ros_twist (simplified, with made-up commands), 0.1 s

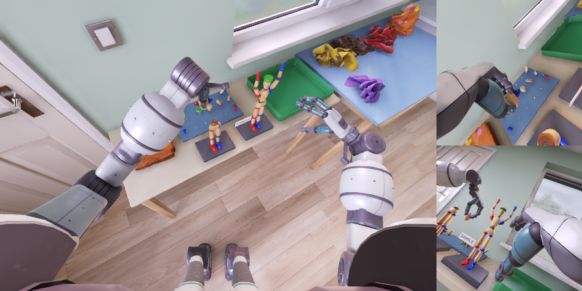R 591 -353 896, 56 66 -50, 33 38 87, 119, tips 21 -14 152, 30 130 154, 6 130 154. L 643 66 937, 2 -1 -100, -100 -8 -2, 22, tips 22 -35 153, 34 -78 154, 8 -77 154. Base. Camera 124 1 1505, 47 0 -88, 1 -100 0

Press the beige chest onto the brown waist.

right_twist: {linear: {x: 0.000, y: 0.000, z: 0.000}, angular: {x: 0.00, y: 0.00, z: 0.00}}
right_gripper: {position: 0.119}
right_thumb: {thumb_x: 0.000, thumb_y: 0.000, thumb_z: 0.000}
right_index: {index_x: 0.000, index_y: 0.000, index_z: 0.000}
right_middle: {middle_x: 0.000, middle_y: 0.000, middle_z: 0.000}
left_twist: {linear: {x: -0.167, y: -0.079, z: 0.134}, angular: {x: 0.00, y: 0.00, z: 0.00}}
left_gripper: {position: 0.008}
left_thumb: {thumb_x: 0.000, thumb_y: 0.000, thumb_z: 0.000}
left_index: {index_x: 0.000, index_y: 0.000, index_z: 0.000}
left_middle: {middle_x: 0.000, middle_y: 0.000, middle_z: 0.000}
cmd_vel: {linear: {x: 0.000, y: 0.000}, angular: {z: 0.00}}
